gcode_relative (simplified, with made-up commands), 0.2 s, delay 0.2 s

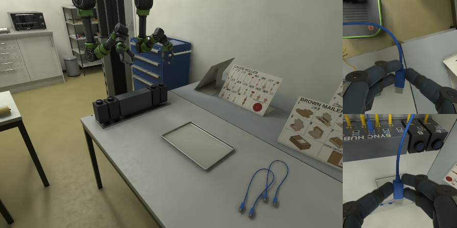R 423 -29 1059, 47 35 -81, -32 92 21, 10, tips 0 -16 144, 12 11 146, -12 10 146. L 306 325 1003, -11 10 -99, 15 99 8, 7, tips 0 14 144, 12 -7 146, -12 -12 146. Base. Camera 1769 -457 1479, -75 42 -51, 48 88 3

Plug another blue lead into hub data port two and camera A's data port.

T1 G91 G1 X-9.9 Y5.2 Z-55.2 A-2.5 B8.0 C0.5 S0.0
T1 M100 (thumb) 0.0 2.8 -0.8
T1 M100 (index) 0.0 -2.5 -0.4
T1 M100 (middle) 0.0 -0.9 -0.8
T2 G91 G1 X0.4 Y-21.0 Z-20.9 A-4.3 B-2.0 C3.4 S0.0
